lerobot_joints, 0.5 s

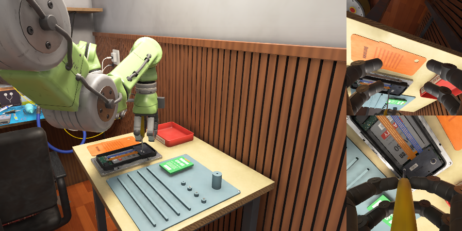R joints -35 38 -5 73 131 134 122, 510 106 891, -1 0 -100, 72 70 -1, 11, tips 19 -13 130, 18 14 130, -18 5 129, -18 -5 130. L joints 30 -3 60 40 158 129 -60, 505 324 896, 9 -41 -91, 98 22 0, 60, tips 18 38 139, 18 -38 139, -18 -38 138, -18 38 138. Torso joints 769. Base. Camera 116 -478 1218, 61 72 -34, 76 -65 0
{"right_j1.pos": -34.9, "right_j2.pos": 37.6, "right_j3.pos": -5.4, "right_j4.pos": 73.0, "right_j5.pos": 131.2, "right_j6.pos": 133.7, "right_j7.pos": 121.6, "right_grip.pos": 9, "right_thumb_x.pos": 18.5, "right_thumb_y.pos": -13.3, "right_thumb_z.pos": 130.3, "right_index_x.pos": 18.4, "right_index_y.pos": 13.6, "right_index_z.pos": 129.9, "right_middle_x.pos": -18.4, "right_middle_y.pos": 5.5, "right_middle_z.pos": 129.3, "right_ring_x.pos": -18.4, "right_ring_y.pos": -5.3, "right_ring_z.pos": 129.7, "left_j1.pos": 29.7, "left_j2.pos": -2.7, "left_j3.pos": 59.7, "left_j4.pos": 39.6, "left_j5.pos": 157.8, "left_j6.pos": 129.5, "left_j7.pos": -59.8, "left_grip.pos": 47, "left_thumb_x.pos": 18.4, "left_thumb_y.pos": 37.7, "left_thumb_z.pos": 138.8, "left_index_x.pos": 18.4, "left_index_y.pos": -38.0, "left_index_z.pos": 138.5, "left_middle_x.pos": -18.4, "left_middle_y.pos": -38.0, "left_middle_z.pos": 138.4, "left_ring_x.pos": -18.4, "left_ring_y.pos": 38.0, "left_ring_z.pos": 138.4, "t1.pos": 768.8, "forward.pos": 0.0, "left.pos": 0.0, "turn_left.pos": 0.0}

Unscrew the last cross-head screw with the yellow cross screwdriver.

{"right_j1.pos": -35.0, "right_j2.pos": 37.4, "right_j3.pos": -4.7, "right_j4.pos": 73.7, "right_j5.pos": 129.7, "right_j6.pos": 135.7, "right_j7.pos": 120.2, "right_grip.pos": 0, "right_thumb_x.pos": 18.5, "right_thumb_y.pos": -4.7, "right_thumb_z.pos": 125.4, "right_index_x.pos": 18.4, "right_index_y.pos": 0.7, "right_index_z.pos": 122.9, "right_middle_x.pos": -18.4, "right_middle_y.pos": -5.4, "right_middle_z.pos": 123.1, "right_ring_x.pos": -18.4, "right_ring_y.pos": 6.2, "right_ring_z.pos": 122.7, "left_j1.pos": 29.8, "left_j2.pos": -2.8, "left_j3.pos": 59.8, "left_j4.pos": 39.7, "left_j5.pos": 157.8, "left_j6.pos": 129.5, "left_j7.pos": -59.8, "left_grip.pos": 47, "left_thumb_x.pos": 18.4, "left_thumb_y.pos": 37.7, "left_thumb_z.pos": 138.9, "left_index_x.pos": 18.4, "left_index_y.pos": -37.9, "left_index_z.pos": 138.6, "left_middle_x.pos": -18.4, "left_middle_y.pos": -37.9, "left_middle_z.pos": 138.5, "left_ring_x.pos": -18.4, "left_ring_y.pos": 38.0, "left_ring_z.pos": 138.5, "t1.pos": 768.7, "forward.pos": 0.1, "left.pos": 0.0, "turn_left.pos": 0.0}
